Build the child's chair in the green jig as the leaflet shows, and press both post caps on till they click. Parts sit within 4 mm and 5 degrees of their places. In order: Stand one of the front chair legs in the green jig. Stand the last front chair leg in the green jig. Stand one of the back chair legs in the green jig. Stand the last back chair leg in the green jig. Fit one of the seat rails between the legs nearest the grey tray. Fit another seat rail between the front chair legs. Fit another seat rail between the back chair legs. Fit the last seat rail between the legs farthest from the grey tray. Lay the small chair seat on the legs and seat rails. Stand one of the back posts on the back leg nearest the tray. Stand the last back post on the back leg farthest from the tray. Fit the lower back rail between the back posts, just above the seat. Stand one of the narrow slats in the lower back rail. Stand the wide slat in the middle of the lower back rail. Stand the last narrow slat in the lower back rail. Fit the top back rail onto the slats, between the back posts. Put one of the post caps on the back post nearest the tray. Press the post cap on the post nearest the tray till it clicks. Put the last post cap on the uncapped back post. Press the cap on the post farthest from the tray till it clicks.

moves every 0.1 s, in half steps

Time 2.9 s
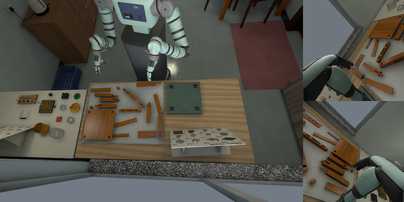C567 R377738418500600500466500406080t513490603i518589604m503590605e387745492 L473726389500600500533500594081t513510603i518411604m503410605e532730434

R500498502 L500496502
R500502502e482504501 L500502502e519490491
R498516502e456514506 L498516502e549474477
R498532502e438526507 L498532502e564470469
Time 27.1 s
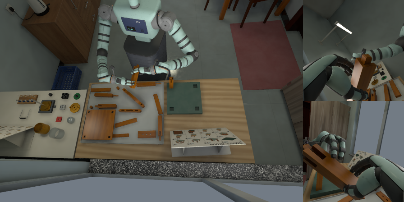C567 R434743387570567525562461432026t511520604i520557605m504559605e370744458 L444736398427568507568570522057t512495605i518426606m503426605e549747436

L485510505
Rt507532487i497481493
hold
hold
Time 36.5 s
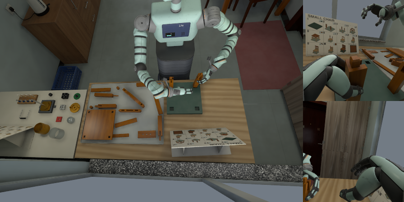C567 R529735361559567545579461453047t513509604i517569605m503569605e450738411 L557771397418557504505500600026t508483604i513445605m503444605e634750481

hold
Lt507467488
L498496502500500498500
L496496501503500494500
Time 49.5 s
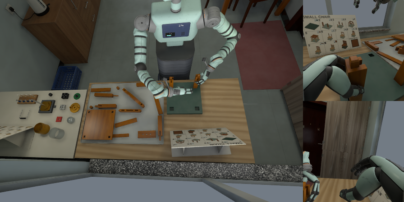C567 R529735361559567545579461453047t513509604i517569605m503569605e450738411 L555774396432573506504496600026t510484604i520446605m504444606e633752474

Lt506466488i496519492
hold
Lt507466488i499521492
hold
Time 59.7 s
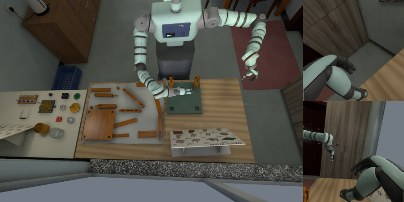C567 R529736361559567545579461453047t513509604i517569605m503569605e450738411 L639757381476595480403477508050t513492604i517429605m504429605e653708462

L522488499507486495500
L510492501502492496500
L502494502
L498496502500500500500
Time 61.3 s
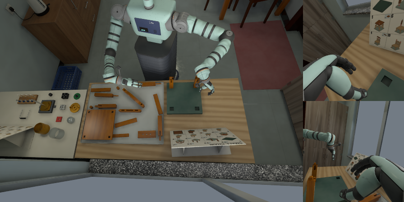C567 R445735381571567522559461429047t513509604i517569605m503569605e390738452 L559756361475596489408479532050t513492604i517429605m504429605e598706433

B497483481
B501491490
B506488484
B513476469
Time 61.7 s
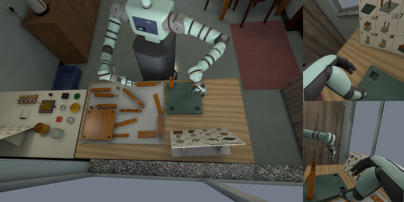C567 R436735383571568518555462426047t513509604i517569605m503569605e382738459 L548757357473596491410478537050t513492604i517429605m504429605e588706428

B518463455
B522454445
B524449438
B524449437
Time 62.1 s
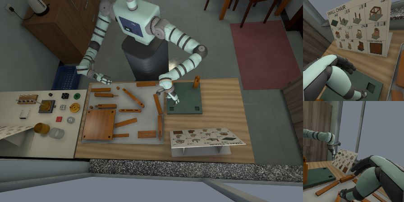C567 R388736392574567505541461417047t513509604i517569605m503569605e354738475 L495756347473596496418479553050t513492604i517429605m504429605e553706410

B522452441
B519460450
B514471463
B508483479
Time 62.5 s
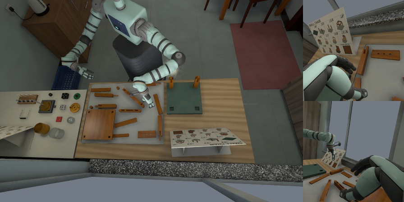C567 R360736404574567496530461413047t513509604i517569605m503569605e333738493 L459756346473596499425480563050t513492604i517429605m504429605e520706400

hold
hold
hold
hold
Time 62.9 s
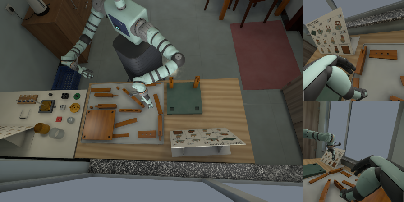C567 R359735405574567495529462412047t513509604i517569605m503569605e331738495 L458756346472596500426479564050t513492604i517429605m504429605e516706399

hold
hold
hold
hold
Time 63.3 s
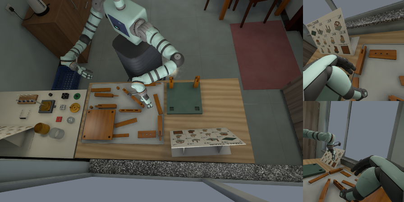C567 R358736405574567495529461412047t513509604i517569605m503569605e331738495 L457756346472596500426479564050t513492604i517429605m504429605e516706399

hold
hold
L492496488499498498500
L484494472501494497500
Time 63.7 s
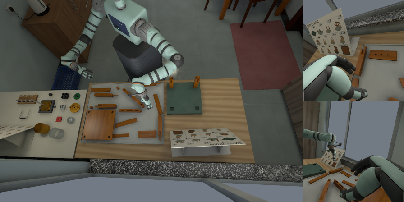C567 R358735405574567495529461412047t513509604i517569605m503569605e331738495 L456756343473596499425479563050t513492604i517429605m504429605e515707398

L478494452502488496500
L476498432503482493500
L483508417502474489500
L498522410503466486500
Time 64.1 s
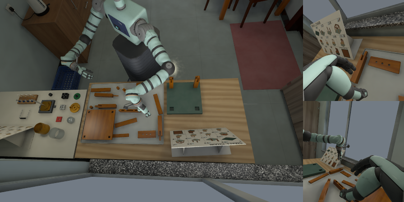C567 R358736405574567495529462412047t513509604i517569605m503569605e331738495 L453758327479598499414482548050t513492604i517429605m504429605e501713389

L523540422503458483500
L546554443502456482500
L564560467502458482500
L575562486501462483500
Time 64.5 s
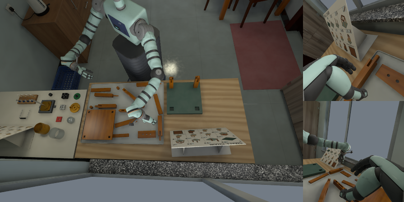C567 R358736405574567495529461412047t513509604i517569605m503569605e331738495 L464771315492600499402493518050t513492604i517429605m504429605e483719384

L578558506500470486500
L574552521501478490500
L557548525500484493500
L538544521499490496500
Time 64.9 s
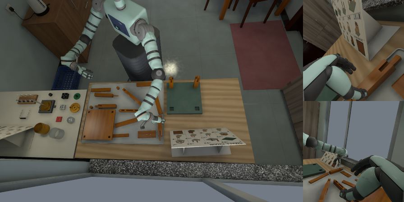C567 R358735405574567495529461412047t513509604i517569605m503569605e331738495 L478783318499600500400499503050t513492604i517429605m504429605e484723386

L518534512
L504524507
L499510503
L499500503500500500500
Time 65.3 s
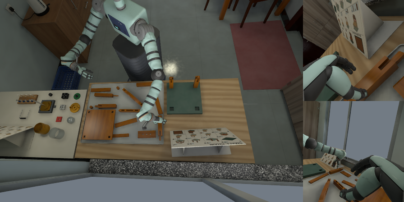C567 R358736405574567495529461412047t513509604i517569605m503569605e331738495 L479788319500600500400500502050t513492604i517429605m504429605e483726387

hold
hold
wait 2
L499494506
hold
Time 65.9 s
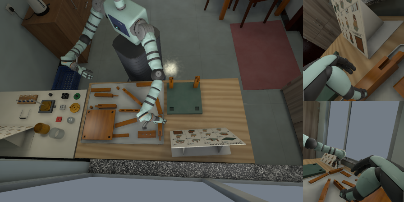C567 R358735405574567495529461412047t513509604i517569605m503569605e331738495 L479788319500600500400500502050t513492604i517429605m504429605e483726387

hold
hold
L499508503
L498520504
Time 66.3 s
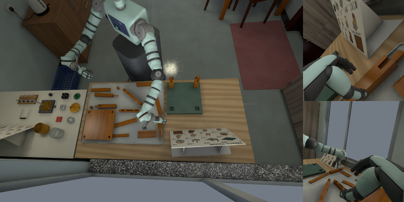C567 R358735405574567495529461412047t513509604i517569605m503569605e331738495 L479790319500600500400500502050t513492604i517429605m504429605e483726387

L498526504
L498532504
L501528504
L501522504
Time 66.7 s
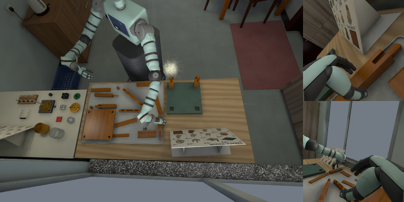C567 R358736405574567495529461412047t513509604i517569605m503569605e331738495 L479797319500600500400500502050t513492604i517429605m504429605e478729387

L501516504
L501510504
L499504503
hold
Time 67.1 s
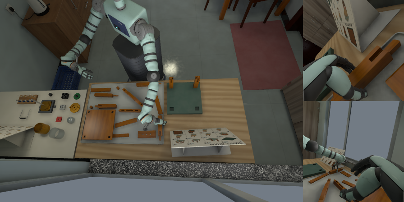C567 R358735405574567495529461412047t513509604i517569605m503569605e331738495 L479800319500600500400500502050t513492604i517429605m504429605e475730387

hold
hold
Lt500495500i500505500m500505500
hold
Lt500495500i500505500m500505500
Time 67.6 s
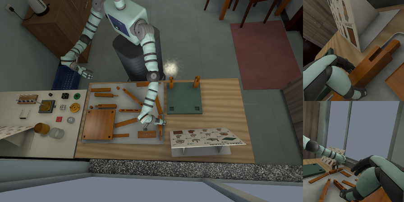C567 R358735405574567495529461412047t513509604i517569605m503569605e331738495 L479800319500600500400500502044t513489604i517433605m504433605e475730387

Lt500496500i500505500m500505500
Lt500496500i500505500m500505500
Lt500496500i500505500m500505500
Lt500496500i500505500m500505500
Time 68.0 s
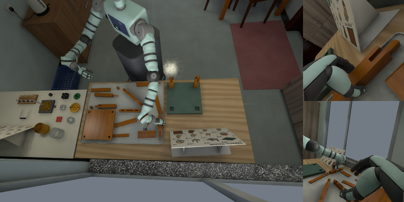C567 R358735405574567495529461412047t513509604i517569605m503569605e331738495 L479800319500600500400500502034t513485604i517438605m504438605e475730387

Lt500496500i500505500m500505500
Lt500496500i500505500m500505500
Lt500498500i500501500m500501500
Lt500493499i500503499m500501499
Lt501488497i500506498m500502498
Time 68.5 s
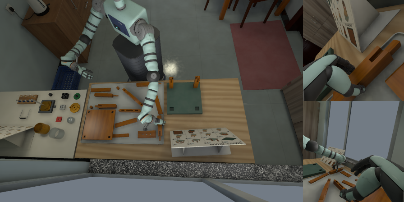C567 R358735405574567495529461412047t513509604i517569605m503569605e331738495 L479800319500600500400500502029t513483605i517441606m504441606e475730387

Lt501487497i500507498m500503498
Lt501487497i500509498m500505499
hold
hold
Rt500495500i500505500m501505500 L501478504
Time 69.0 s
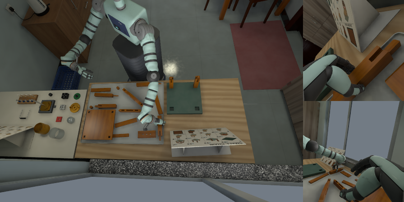C567 R358735405574567495529461412047t513509604i517569605m503569605e331738495 L479800319500600500400500502027t513482604i518442605m504441605e475730387

L499458506
L493440512503506501500
L482430519506514501500
L463440534509530503500
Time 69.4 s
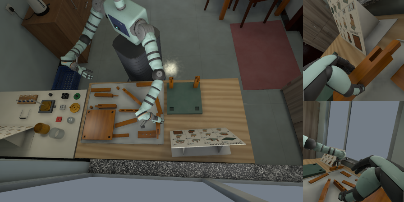C567 R358735405574567495529461412057t513505604i517574606m504574605e331738495 L475788321499600502401499510027t513482604i518442605m504441605e485727388

L444460549516544506500
L436472555519550507500
L436478555519552507500
R503498505497496507500 L433482554519552507500
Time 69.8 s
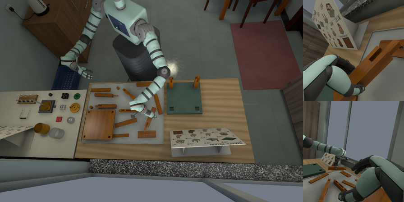C567 R358736405574568495530461413057t513504604i517574605m504574605e331738495 L461782333499599515412492546027t513482604i518442605m504441605e493725390

R507500507494490513500 L433482554519552507500
R514502510492482520500 L433482554519554507500
R519504511490474528500 L433482554519554507500
R522504514487470535500 L433482554518552505500
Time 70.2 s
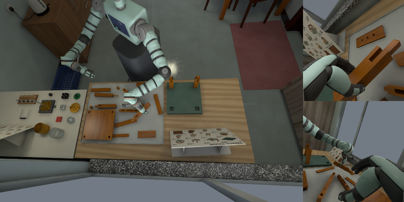C567 R361737407560580501550463422057t513504604i517574605m504574605e331735492 L447779345504596528438481576027t513482604i518442605m504441605e495725391

R523506516487468538500 L431482555518552505500
R525508517486466540500 L431482555519552507500
R527508518486466540500 L431482555519552507500
R527508518486466540500 L431482555519554507500e469520497
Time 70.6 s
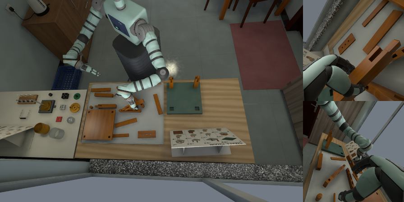C567 R366740410533594503578475442057t513504604i517574605m504574605e331731489 L432776357513592537473468591027t513482604i518442605m504441605e491726390

R525508517486466540500 L431482555519554507500e465522497
R525508517485466539500 L431482555519552507500e459518496
R525508519485466539500 L432482557518550505500e455518497
R526510521486464540500 L431482558516552506500
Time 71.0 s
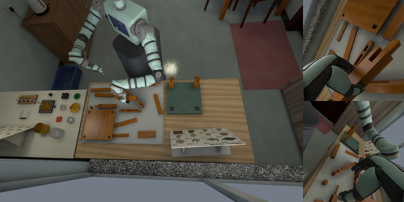C567 R371743413502600497594497467057t513504604i517574605m504574605e332728486 L417773369526587541511455589027t513482604i518442605m504441605e483730389

R527510518486464540500 L431482555517552508500
R527510518485466539500 L431482555519552507500
R526510521487466538500 L432484557518552505500e439518502
R526512521488466539500 L432482557516550506500e437520506
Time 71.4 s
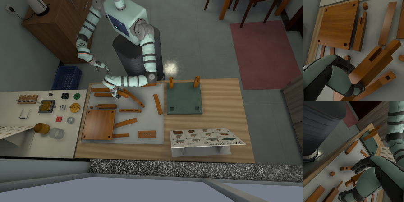C567 R376746416474595483597525492057t513504604i517574605m504574605e333726483 L402770381539583539546446570027t513482604i518442605m504441605e471733389

R525512519486466540500 L432482557517550508500e435514507
R526512521485466539500 L432482557519552507500e430512510
R524514522485466539500 L434482556516552506500e428510514
R523514521486466540500 L438482555516548506500e429508516
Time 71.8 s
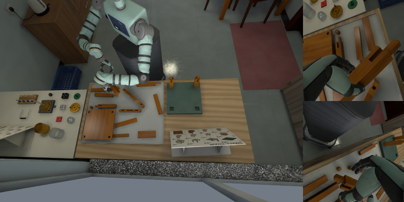C567 R380750420454580462584554511057t513504604i517574605m504574605e335725481 L388766393550581532571441538027t513482604i518442605m504441605e456736391

R523512521488466539500 L442484553515546504500e433506518
R520514520488468537500 L451486545512538504500e440504518
R517514515486472533500 L459486537511530505500
R506518506489478527500e513520501 L470490527508522504500
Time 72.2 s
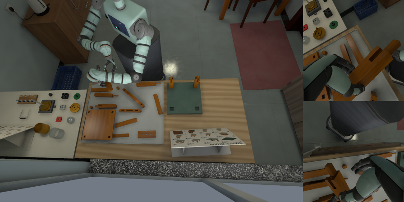C567 R384753422445561443562576522057t513504604i517574605m504574605e338725479 L377764401555579525580441512027t513482604i518442605m504441605e443736394

R494522494495484518500 L481492518504516502500
R487520487498492508500 L492494510
R487514487
R493506493 L499496503
